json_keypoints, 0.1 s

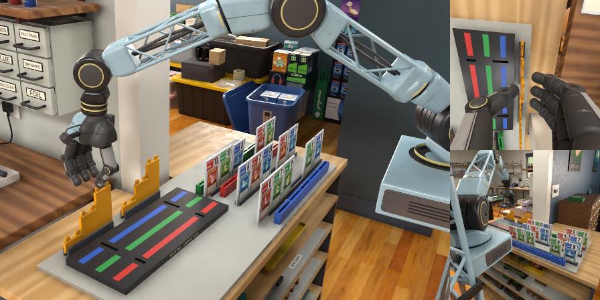R 831 440 193, 10 0 -100, 99 -6 10, 22, tips 0 -24 176, 30 21 178, 0 21 178, -30 22 178. Base. Camera 92 1245 743, 39 -83 -40, -89 -45 5
{"arm": {"points": [819.1, 440.1, 312.1, 810.1, 441.5, 190.6, 851.6, 438.8, 194.7], "thumb": [0.0, -23.8, 175.7], "index": [30.3, 21.1, 177.6], "middle": [0.0, 21.4, 178.2], "ring": [-30.3, 21.7, 178.2]}, "base": [0.0, 0.0, 0.000]}

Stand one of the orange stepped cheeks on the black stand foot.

{"arm": {"points": [818.8, 441.3, 303.8, 809.6, 442.7, 182.3, 851.4, 440.0, 186.4], "thumb": [0.0, -24.2, 175.6], "index": [30.3, 21.2, 177.6], "middle": [0.0, 21.9, 178.1], "ring": [-30.3, 21.8, 178.2]}}
